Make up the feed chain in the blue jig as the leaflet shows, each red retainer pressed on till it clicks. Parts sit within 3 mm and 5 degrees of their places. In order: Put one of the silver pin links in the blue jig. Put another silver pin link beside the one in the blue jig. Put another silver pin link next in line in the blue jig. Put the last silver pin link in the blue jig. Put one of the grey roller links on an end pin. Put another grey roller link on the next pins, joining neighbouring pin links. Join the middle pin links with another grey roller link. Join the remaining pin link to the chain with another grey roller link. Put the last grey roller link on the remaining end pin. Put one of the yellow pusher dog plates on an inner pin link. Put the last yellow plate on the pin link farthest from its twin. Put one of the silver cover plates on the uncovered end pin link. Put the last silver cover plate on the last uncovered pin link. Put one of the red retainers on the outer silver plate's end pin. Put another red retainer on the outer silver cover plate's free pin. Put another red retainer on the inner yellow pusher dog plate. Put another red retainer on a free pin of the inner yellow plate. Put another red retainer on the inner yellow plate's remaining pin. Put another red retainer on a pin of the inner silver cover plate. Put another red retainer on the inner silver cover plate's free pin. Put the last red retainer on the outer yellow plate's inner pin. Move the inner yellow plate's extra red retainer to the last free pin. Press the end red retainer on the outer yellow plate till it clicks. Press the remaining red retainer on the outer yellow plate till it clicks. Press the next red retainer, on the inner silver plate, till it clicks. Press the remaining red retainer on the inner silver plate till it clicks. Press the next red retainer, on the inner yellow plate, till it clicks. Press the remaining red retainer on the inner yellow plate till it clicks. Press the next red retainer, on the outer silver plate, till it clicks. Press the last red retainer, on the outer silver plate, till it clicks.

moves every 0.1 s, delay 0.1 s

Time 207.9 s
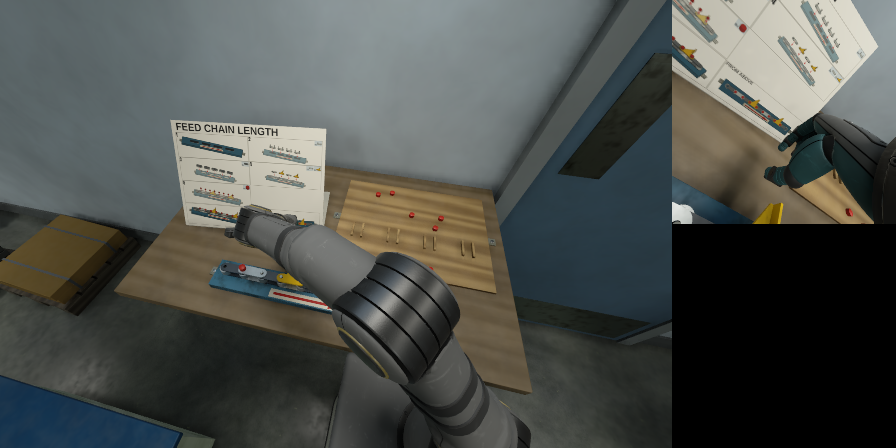C550 R475639353500600500531500595016t512520605i513559606m505536562e517558273 E513550

R560500541500491500500
R558500543500491500500
R557499545500491500500
R555499548500491500500
R553499550501491500500
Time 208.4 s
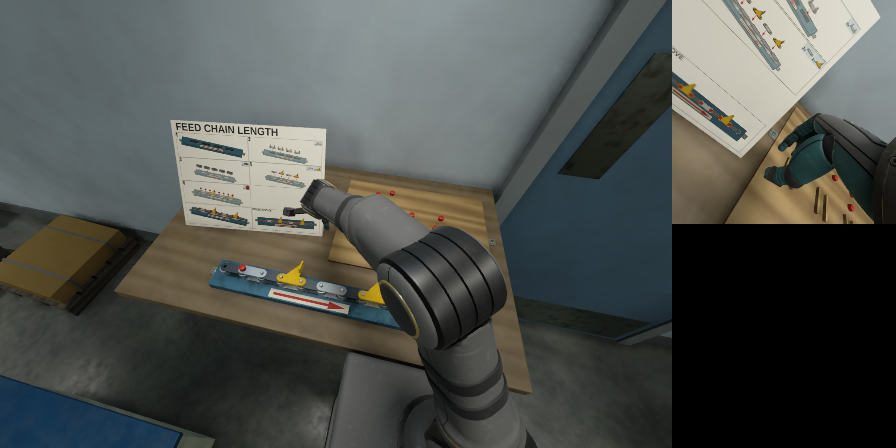C550 R499639371500600500519500598016t512520605i513559606m505536562e526558281 E513550

R551499552501492500500
R550499554501492500500
R548501555501491500500
R547504556501491500500
R544512554501491500500
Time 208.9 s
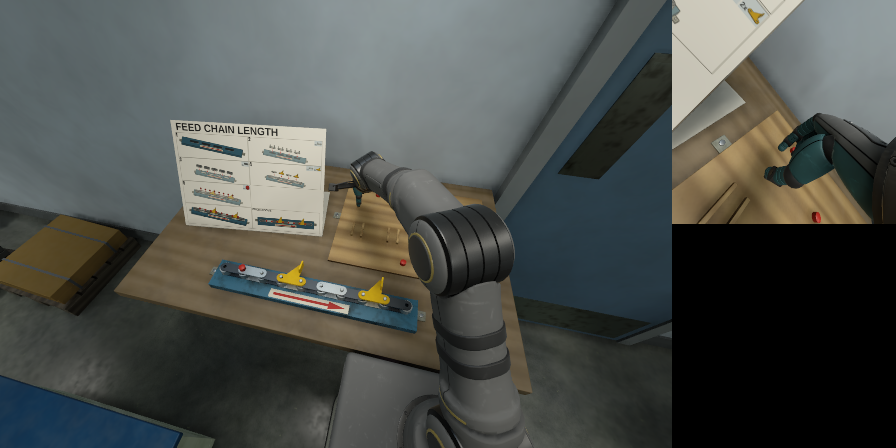C550 R519639391500600500508500600016t512520605i513559606m505536562e535563293 E513550

R539523550500492501500
R532529541500494501500
R523527529501496501500
R514519518501497500500
R506510508
